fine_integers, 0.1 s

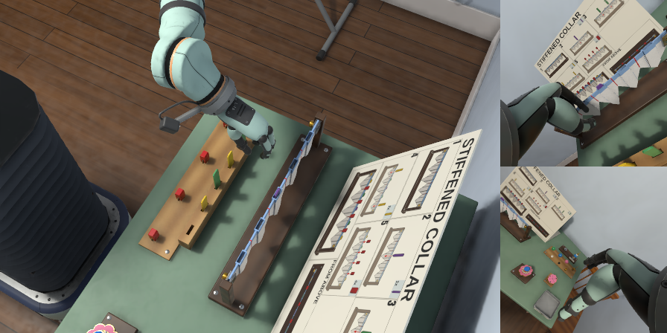R 467 -287 384, 0 0 -100, 100 0 0, 81, tips 13 -10 103, 18 89 104, 3 90 105. L 625 190 143, 14 1 -99, -98 -11 -14, 7, tips 13 -25 104, 13 -53 105, 5 -36 62. Camera 819 -183 904, -22 40 -89, 88 48 0
46671,-28732,38385,-22188,-22207,-20,8060,1260,-1033,10330,1784,8897,10428,338,8961,10529,62533,18971,14279,-22668,20224,-1502,721,1255,-2510,10426,1273,-5335,10546,527,-3648,6191

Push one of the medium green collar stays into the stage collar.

46775,-28651,38319,-22207,-22177,11,8060,1258,-1031,10331,1785,8896,10429,337,8960,10529,59219,22422,12940,-22908,20439,-1067,709,1262,-2575,10427,1270,-5408,10547,523,-3648,6202
